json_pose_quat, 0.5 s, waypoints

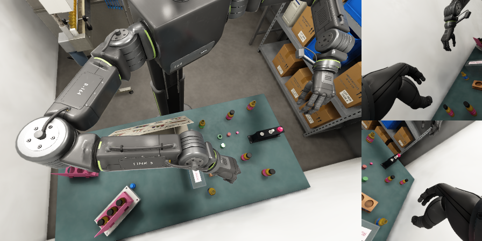R 513 -154 314, 29 -13 -95, 52 85 4, 34, tips 13 16 104, 20 62 105, 5 62 105, -8 33 56, -17 33 50. L 494 188 367, 25 -37 -89, -61 66 -44, 37, tips 13 -15 104, 20 -64 105, 5 -65 105, -8 -33 55, -18 -33 50. Base. Camera 476 -282 853, -32 20 -93, 56 83 -1
{"right": {"position": [0.513, -0.154, 0.314], "rotation": [0.157, 0.269, 0.950, -0.025], "gripper": 0.034, "thumb": [0.013, 0.016, 0.104], "index": [0.020, 0.062, 0.105], "middle": [0.005, 0.062, 0.105], "ring": [-0.008, 0.033, 0.056], "little": [-0.017, 0.033, 0.050]}, "left": {"position": [0.494, 0.188, 0.367], "rotation": [0.052, -0.347, 0.909, -0.224], "gripper": 0.037, "thumb": [0.013, -0.015, 0.104], "index": [0.020, -0.064, 0.105], "middle": [0.005, -0.065, 0.105], "ring": [-0.008, -0.033, 0.055], "little": [-0.018, -0.033, 0.050]}, "base": [0.000, 0.000, 0.000]}

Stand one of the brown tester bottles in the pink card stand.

{"right": {"position": [0.426, -0.001, 0.273], "rotation": [0.227, -0.045, 0.973, -0.001], "gripper": 0.033, "middle": [0.005, 0.063, 0.106], "little": [-0.018, 0.033, 0.050]}, "left": {"position": [0.493, 0.188, 0.367], "rotation": [0.052, -0.347, 0.909, -0.225], "gripper": 0.038, "thumb": [0.013, -0.014, 0.104], "middle": [0.005, -0.065, 0.106], "ring": [-0.008, -0.034, 0.055], "little": [-0.018, -0.033, 0.049]}}
